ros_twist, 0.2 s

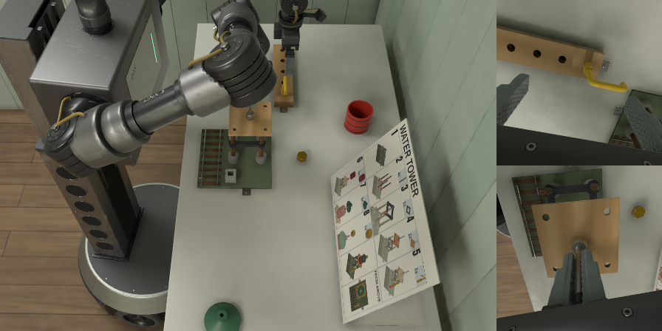R 375 44 1001, 0 0 -100, 96 27 0, 7. L 450 301 932, 0 0 -100, 13 -99 0, 110. Base. Camera 504 -835 1989, -9 57 -82, 99 15 0

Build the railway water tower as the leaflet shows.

right_twist: {linear: {x: -0.038, y: 0.089, z: -0.055}, angular: {x: -0.02, y: 0.00, z: -0.02}}
right_gripper: {position: 0.000}
left_twist: {linear: {x: 0.000, y: 0.000, z: 0.000}, angular: {x: 0.00, y: 0.00, z: 0.00}}
left_gripper: {position: 0.110}
cmd_vel: {linear: {x: 0.000, y: 0.000}, angular: {z: 0.00}}
